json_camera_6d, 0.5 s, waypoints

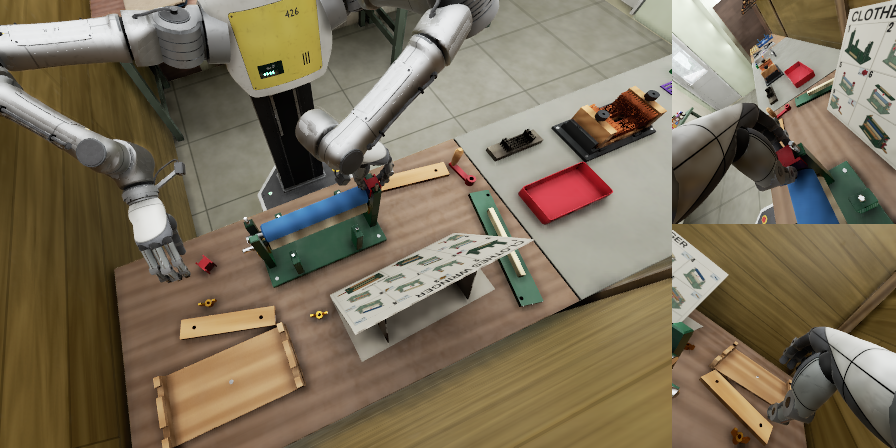R -342 82 691, 17 75 63, 33 56 -76, 66, tips 12 10 134, 25 91 135, 7 92 136, -11 93 131. L 91 -105 778, 8 47 88, -91 39 -13, 29, tips 15 -28 134, 26 -72 135, 7 -73 136, -11 -47 60. Base. Camera 1687, -5 -44 -90
{"right": {"position": [-0.342, 0.082, 0.691], "rotation": [0.928, -0.338, 0.157, 0.333, 0.563, -0.756], "gripper": 0.066, "thumb": [0.012, 0.010, 0.134], "index": [0.025, 0.091, 0.135], "middle": [0.007, 0.092, 0.136], "ring": [-0.011, 0.093, 0.131]}, "left": {"position": [0.091, -0.105, 0.778], "rotation": [0.407, 0.792, -0.454, -0.910, 0.395, -0.128], "gripper": 0.029, "thumb": [0.015, -0.028, 0.134], "index": [0.026, -0.072, 0.135], "middle": [0.007, -0.073, 0.136], "ring": [-0.011, -0.047, 0.060]}, "base": [0.000, 0.000, 0.000]}

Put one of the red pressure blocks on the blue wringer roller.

{"right": {"position": [-0.342, 0.081, 0.691], "rotation": [0.925, -0.344, 0.158, 0.340, 0.569, -0.749], "gripper": 0.066, "thumb": [0.011, 0.009, 0.134], "index": [0.025, 0.092, 0.135], "middle": [0.007, 0.092, 0.136], "ring": [-0.011, 0.093, 0.131]}, "left": {"position": [0.091, -0.104, 0.778], "rotation": [0.407, 0.792, -0.456, -0.910, 0.394, -0.129], "gripper": 0.037, "thumb": [0.014, -0.023, 0.134], "index": [0.026, -0.078, 0.135], "middle": [0.007, -0.078, 0.136], "ring": [-0.011, -0.046, 0.061]}, "base": [0.000, 0.000, 0.000]}
